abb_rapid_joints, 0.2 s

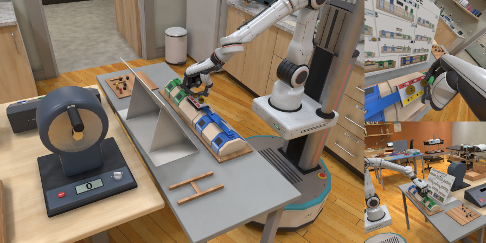R joints -3 -7 125 -54 51 64, 549 -60 90, 3 3 -100, 67 -75 0, 3, tips 16 49 153, 26 83 155, 9 64 89, -15 61 79, -31 60 72. Torso joints 321. Base. Camera 1108 1013 825, -34 -73 -59, -91 41 2
MoveAbsJ [-2.9,-7.0,124.7,-54.0,50.5,64.2], vmax, fine, tool0;
g_MoveTo 2.7;
Set_thumb [16.1,49.3,152.8];
Set_index [26.3,82.7,155.4];
Set_middle [8.8,63.9,89.1];
Set_ring [-14.7,60.7,79.3];
Set_little [-31.2,59.8,72.4];
Set_torso [320.6];
Set_base [0.0,0.0,0.0];

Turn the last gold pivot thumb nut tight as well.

MoveAbsJ [-3.2,-6.8,124.6,-54.4,51.0,64.6], vmax, fine, tool0;
g_MoveTo 0.0;
Set_thumb [25.6,59.3,149.1];
Set_index [28.0,71.3,149.8];
Set_middle [8.8,64.0,89.0];
Set_ring [-14.3,60.5,79.2];
Set_little [-30.2,59.0,72.5];
Set_base [0.1,-0.1,0.0];
